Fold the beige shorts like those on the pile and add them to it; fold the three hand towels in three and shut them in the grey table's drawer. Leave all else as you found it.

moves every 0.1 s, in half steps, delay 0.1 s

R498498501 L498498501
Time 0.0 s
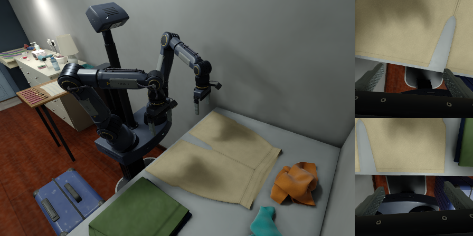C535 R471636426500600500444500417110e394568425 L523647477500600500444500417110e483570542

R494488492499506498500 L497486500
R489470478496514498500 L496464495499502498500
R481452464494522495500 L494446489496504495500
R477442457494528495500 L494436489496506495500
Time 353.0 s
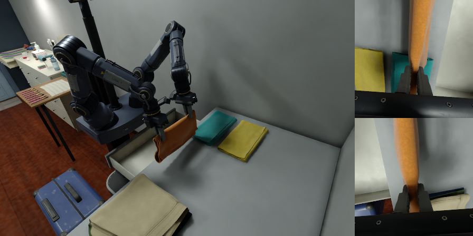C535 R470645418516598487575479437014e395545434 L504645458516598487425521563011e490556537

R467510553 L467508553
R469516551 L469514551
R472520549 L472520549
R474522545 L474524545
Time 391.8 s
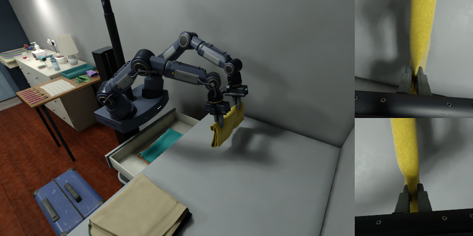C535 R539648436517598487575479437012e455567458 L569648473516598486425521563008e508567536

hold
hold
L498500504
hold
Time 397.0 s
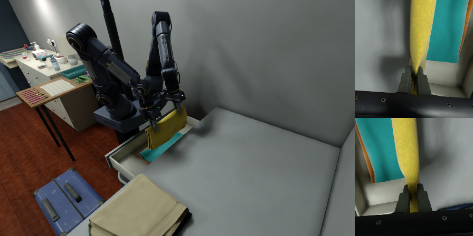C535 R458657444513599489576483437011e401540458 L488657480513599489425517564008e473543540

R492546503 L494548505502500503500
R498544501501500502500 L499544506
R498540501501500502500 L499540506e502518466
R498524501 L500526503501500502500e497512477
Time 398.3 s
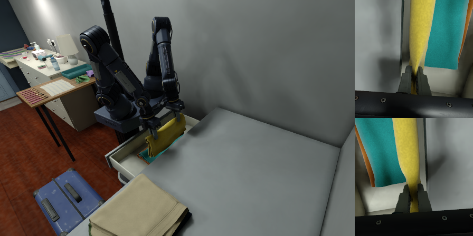C535 R456669445512599491576485437011e412542456 L487669481511599490425514564008e474547532

R505520496502500503500 L504516499503500500500
R506528495 L508520497504500502500
R506530495500500503500 L508522497
R506534495501500504500 L506528498502498503500
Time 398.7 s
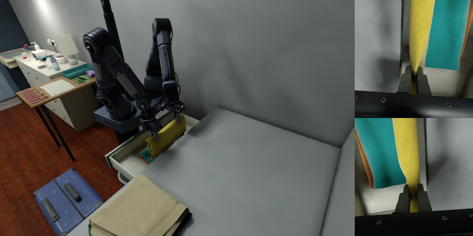C535 R457673444510599492576487436011e419545454 L488672480510599492424513564008e475550529

R505536496 L506532498502500503500
R498534501502502503500 L500530503502500503500
R490524507502502503500 L488522511504500505497
R476516518504500505500 L474518525504500505500
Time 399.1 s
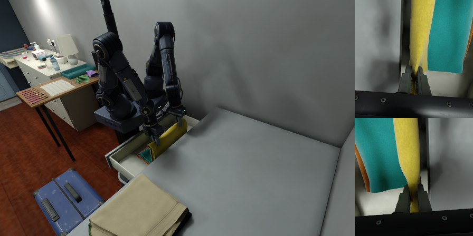C535 R458680444508599493576489436011e425548452 L489677480508599493424511564008e477553525

R468514527505500506500 L464516532505500504500
R465518529505500506500 L463518533505500504500
R468524527504500505500 L466524531505500506500
R472526526502500506500 L469530531505500506500
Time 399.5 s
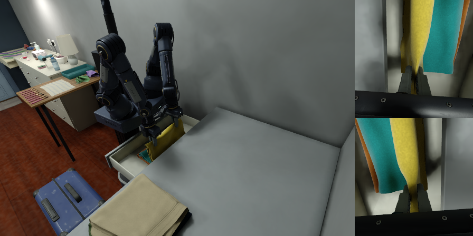C535 R452684448505600497576494436011e428550453 L482681485506600496424507564008e476553524

R473528523502500506500 L472534529504500505500
R473530523504500505500 L472534526505500504500
R474532522504500505500 L472534526505500504500
R477534520504500505500 L475536524504500505500
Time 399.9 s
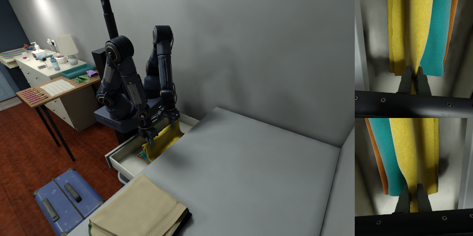C535 R447690453502600499576497436011e436553455 L476688490502600498424503565008e475556520

R480534517 L480536520504500505500
R482534513502500503500 L482536519504500505500
R486532511502500506500 L485534516505500504500
R487530510502500506500 L486534515505500504500
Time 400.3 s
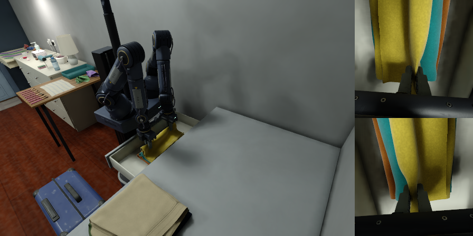C535 R442698457500600501577501436011e448562456 L471696494499600500424499564008e474562513

R489526508504500505500 L490532513504500505500
R492524509504500505500 L490530510505500506500
R492520506505500506500 L492526509505500506500
R495512504 L494518509
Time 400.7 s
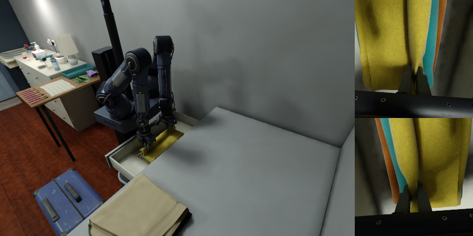C535 R440703458497600503576504436011e452566455 L469702496496600503424495564008e476567510

R497504502 L496506505
hold
hold
R494500505501500502514 L495502506503500500519
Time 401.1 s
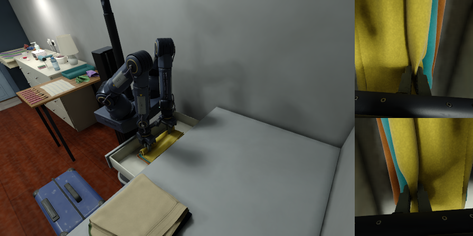C535 R440704459495600505576506436011e453568454 L469704496495600503424494564008e477569508

R489500508501500502533 L490502513503500500537
R484500512 L485500516
R481500514498500501540 L483500518500500500540
R481500514498500501540 L483500518500500500540
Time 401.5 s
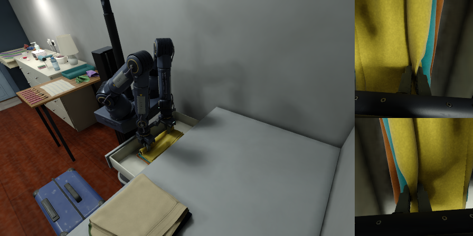C535 R438704461495600505576507436019e455569456 L467704498495600504424493564018e474568508

R484498515500500500539 L482498516501500502540
R487494512 L484494512501500502527
R490490510 L489490508
R490482510 L492482506
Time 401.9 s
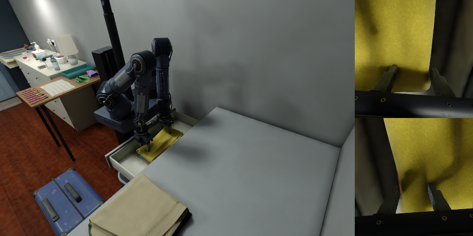C535 R435704463495600505576507436051e456569459 L464704501494600505424493564066e473568508

R493474508 L494474505
R498462504 L500462500499500498500
R504454499498500497500 L506452495498500497500
R508444494494500495500 L511444492495500494500
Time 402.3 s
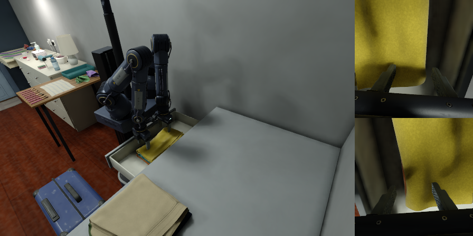C535 R434698464495600505576507436065e451563459 L463698501495600504424493564066e472563512

R511440492494500495500 L514442489494500492500
R514442489494500492500 L519442486494500492500
R513450488495500494500 L518450484495500494500
R510470493 L513470490
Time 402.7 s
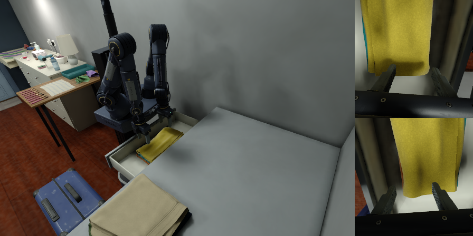C535 R436686462500600501576501436065e435549461 L466686499500600500423500564066e469553522

R503490498499500498500 L503488498499500498500
L501498502
R500498503
R500498503
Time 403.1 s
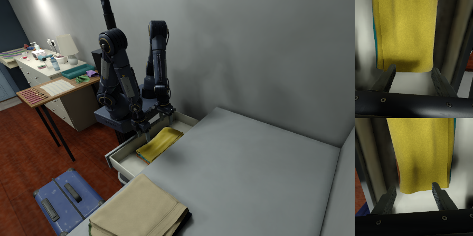C535 R437683461502600499577498436065e428546461 L468682497501600499423502564066e469550525

hold
L498500501
R501500502
L500502500
R501500502
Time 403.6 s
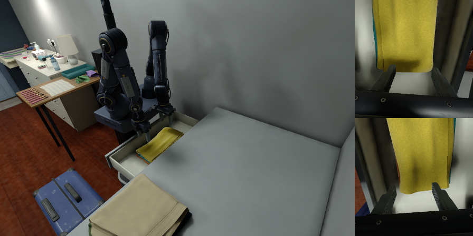C535 R438683461502600499577498436065e428546461 L468682497501600499423502564066e469550525

hold
L500498503
hold
B497499499
B487496495
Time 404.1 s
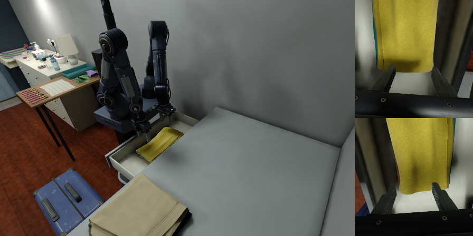C535 R438683461502600499576498436065e428546461 L468683497501600499423502564066e469551525

B472491490
B459487486
B450484483
B445483480
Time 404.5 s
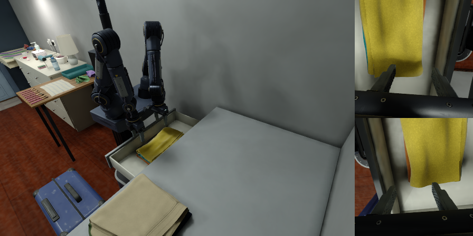C535 R422683464501600499574499433065e409546466 L453683500501600499426502567066e452550528

B444483480
B449484482
B457486485
B468490488
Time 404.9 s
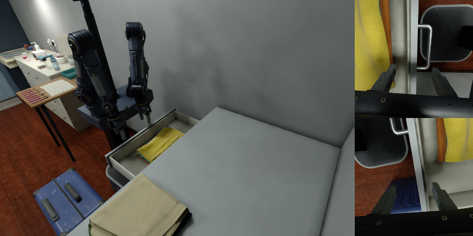C535 R395683471502600499571498429065e384546472 L428683504501600499429502571066e430551532

B481495493
hold
hold
hold
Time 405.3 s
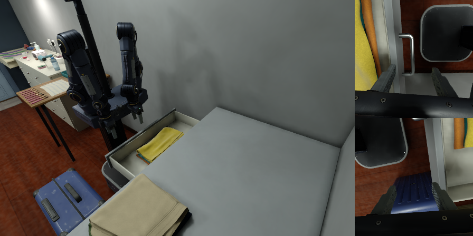C535 R387683473502600499569498428065e378546474 L421683506501600499431502572066e426551533

hold
hold
hold
hold
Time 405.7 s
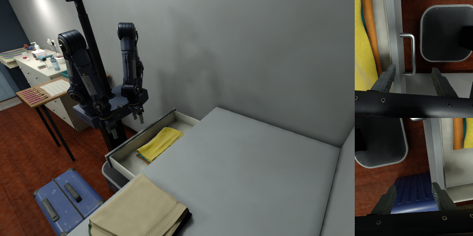C535 R387683473501600499569498428065e378546474 L421683506501600499431502572066e426551533

L502518503499488498484
L504536505498478497468
L501536504495484496500
L500526503495496496468
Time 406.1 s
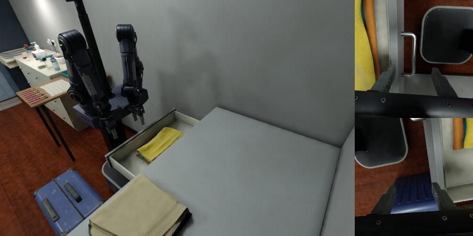C535 R388683473501600499569498428065e378546474 L422687506502600498425503566061e423553529

L501522502498500497500
L501524502498500497500
L500528500496500495500
L500534500496500495500
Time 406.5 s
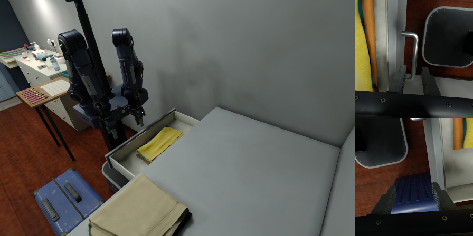C535 R388683473501600499569498428065e378546474 L422693506505600496424507564029e417558522

L500536500498500497500
L503538500496500498500
L503538500
L498536501499500498500
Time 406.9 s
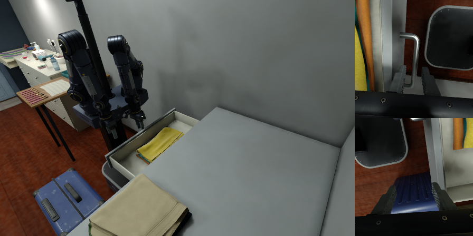C535 R388683473501600499569498428065e378546474 L423700506507600494424510564029e413564517

L498532501
L498526501500500500492
L500520503
L500512503
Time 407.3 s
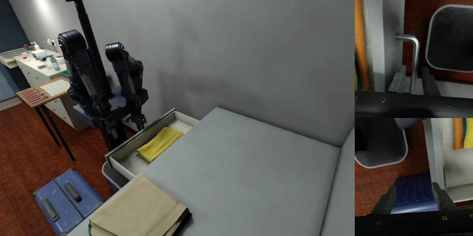C535 R388683473501600499569498428065e378546474 L423707506508599494424510564029e411571512

L500506503
hold
hold
L501498502499500498486
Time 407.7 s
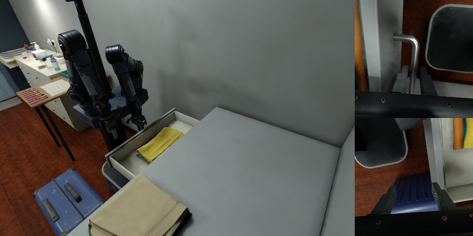C535 R388683473501600499569498428065e378546474 L422709506508599494424510564021e410573510

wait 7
L498498504
hold
hold
L504498499
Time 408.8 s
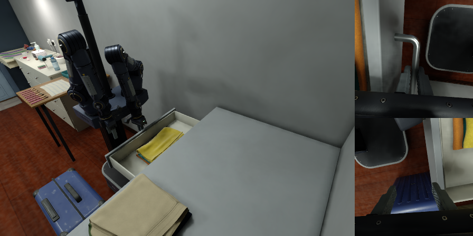C535 R388683473501600499569499428065e378546474 L423709506508599493424511564012e409573510

L509498496499502498500
L520498487496502495500
L529498478495502494500
L535498473492502493500
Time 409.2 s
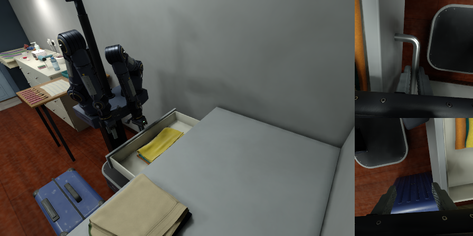C535 R387683473502600499569498428065e378546474 L425709504510599492424512564012e410573510

L540498470491502492500
L545498466490502490500
L549498463490502490500
L551498461490502490500
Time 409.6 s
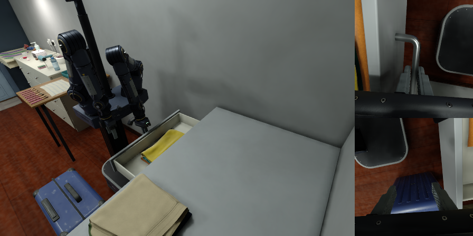C535 R387683473502600499569498428065e378546474 L432709498514598488425519563012e411574509

L553498457490502487500
L553498460490502487500
L551498459489502488500
L553498457489502488500
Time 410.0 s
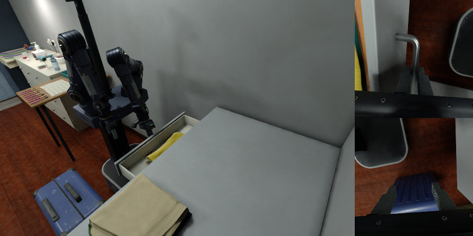C535 R387683473502600499569498428065e378546474 L444709488522596482426529561012e412577508

L553498457490502487500
L553498457490502487500
L551496461490502490500
L548496464490502490500
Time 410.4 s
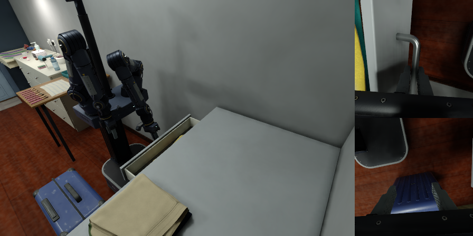C535 R388683473502600499569498428065e378546474 L452709481528593477428536560012e412580506

L546496465490502490500
L540496470493502490500
L535496473494502492500
L530496477495502494500
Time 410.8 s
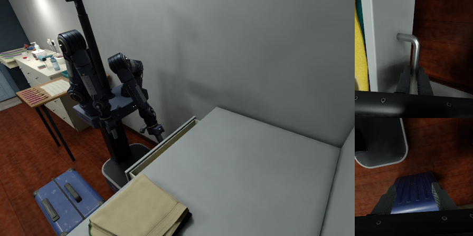C535 R387683473502600499569498428065e378546474 L461709474533590473431543558012e414584504

L526496481
L519498488496502495500
L514498492
hold
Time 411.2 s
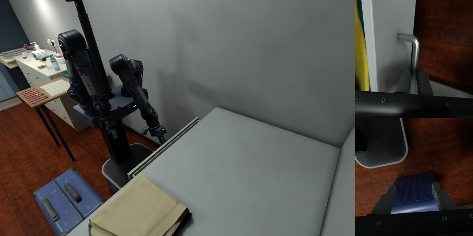C535 R388683473502600499569498428065e378546474 L464709471535589471431545557012e415585504

hold
hold
L509496496498502497500
L516496491
L521496484495502496500
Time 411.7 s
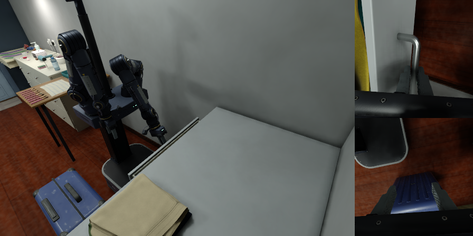C535 R387683473501600499569498428065e378546474 L465709470535589471432545557012e416586504

L526496481495502496500
L527496479495502494500
L529496478495502494500
L527496479
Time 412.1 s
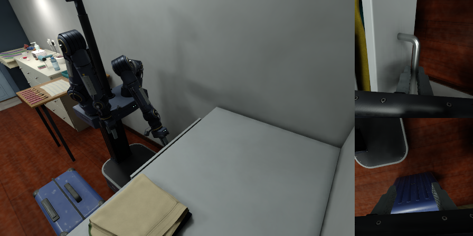C535 R388683473502600499569498428065e378546474 L469709466537588469433548556012e417588503

L527496479496502495500
L526496481494502495500
L522496483
L521496484496502495500
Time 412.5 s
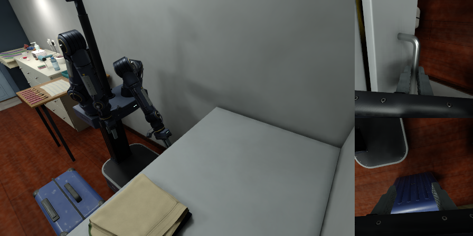C535 R388683473501600499569498428065e378546474 L473709463538587468433550555012e419589503

L522496486
L519496488
L517496490498502497500
L514496492
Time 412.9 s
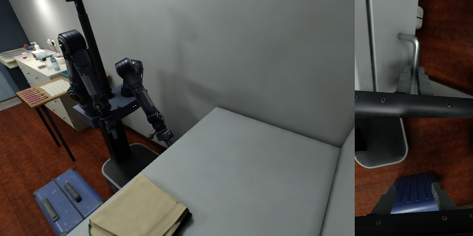C535 R387683473502600499569498428065e378546474 L477709460539586467434551555012e422590502

L514496492
L512496493498502497500
L509496496
hold
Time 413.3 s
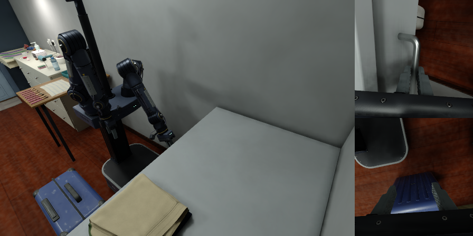C535 R388683473501600499569498428065e378546474 L478709459540586467434552555012e423591502

hold
L508496497
hold
L509496496
hold
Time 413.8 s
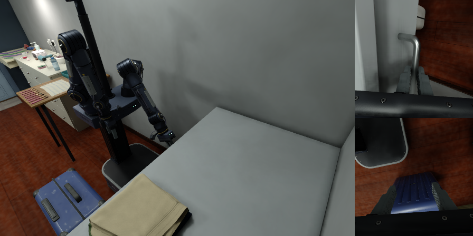C535 R387683473502600499569498428065e378546474 L479709458540586467434552555012e424591502

L509496496
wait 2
L504496499498502497510
L500496503498502497516
hold
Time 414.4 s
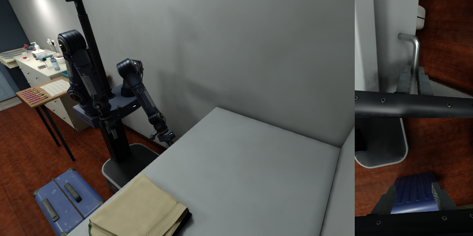C535 R388683473501600499569499428065e378546474 L479709458540585466435552555015e423591502

L498498504
L498498504500500500500
hold
L498496501
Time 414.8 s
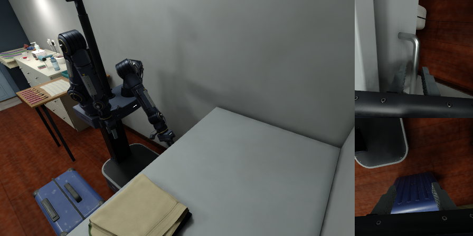C535 R388683473501600499569498428065e378546474 L479708459541585466435553555028e422591502

L497494502
L492486506
L490478510
L487470512
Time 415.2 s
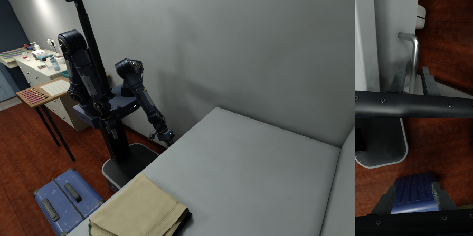C535 R388683473501600499569498428065e378546474 L478707459540585466435553555028e421590502

L482464516500500500508
L475454524502500503500
L469444531505500506524
L465434539507500510500
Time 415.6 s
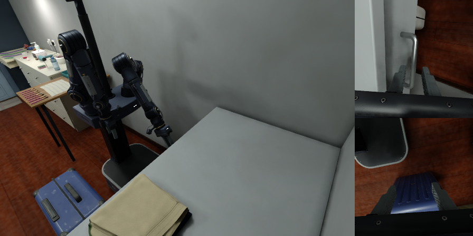C535 R387683473501600499569499428065e378546474 L473698463539586467434551555043e419578508

L464430545508500511518
L463428548510500513500
L464432552512500513514
L467432555514500515500
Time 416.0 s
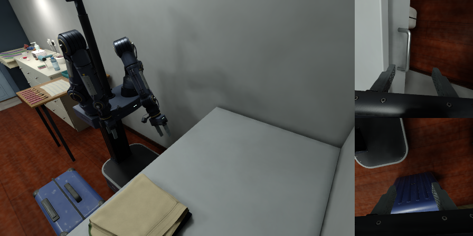C535 R388683473501600499569499428065e378546474 L467685471533590471431544558068e422564518

L468436557514500515500
L471444555511500514500
L473454548510500513500
L481464537509500508500
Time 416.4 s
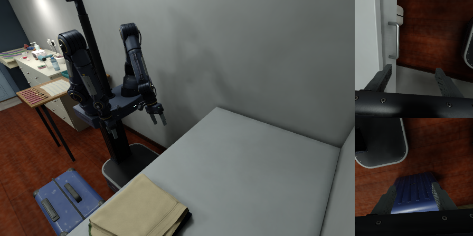C535 R388683473501600499569499428065e378546474 L459671484523595480427530562080e431549538

L487474525
L492486516
L496494508501498502500
hold
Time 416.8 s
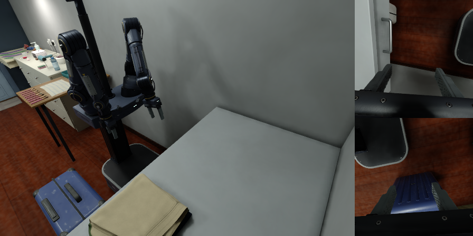C535 R388683473501600499569498428065e378546474 L457667488520596483427527563080e431546542

L500500500
hold
hold
hold
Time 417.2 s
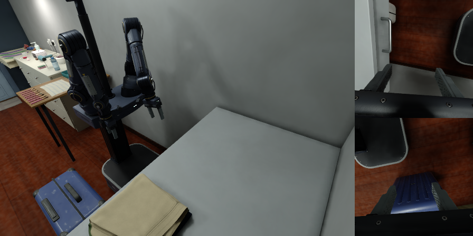C535 R388683473501600499569498428065e378546474 L457667488520597484426526562080e432547542

hold
hold
hold
hold
